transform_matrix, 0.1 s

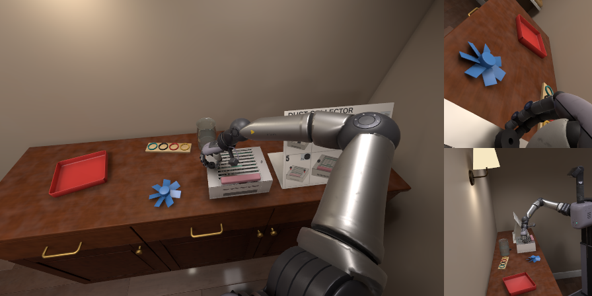R 496 -249 959, 0 0 -100, 74 67 0, 23, tips 13 19 104, 20 54 106, 6 55 106, -9 33 55. Base. Head -33 46. Camera 118 -47 1485, 58 -38 -72, -55 -83 0
matrix: -0.667 0.745 -0.002 0.496 0.745 0.667 -0.002 -0.249 0.000 -0.003 -1.000 0.959; gripper: 0.023; thumb: 0.013 0.019 0.104; index: 0.020 0.054 0.106; middle: 0.006 0.055 0.106; ring: -0.009 0.033 0.055
base: 0.000 0.000 0.000
head: -0.585 0.798

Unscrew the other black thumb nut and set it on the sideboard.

matrix: -0.673 0.740 -0.003 0.496 0.740 0.673 -0.002 -0.249 0.001 -0.003 -1.000 0.958; gripper: 0.020; thumb: 0.013 0.022 0.104; index: 0.020 0.052 0.105; middle: 0.006 0.052 0.104; ring: -0.009 0.034 0.055
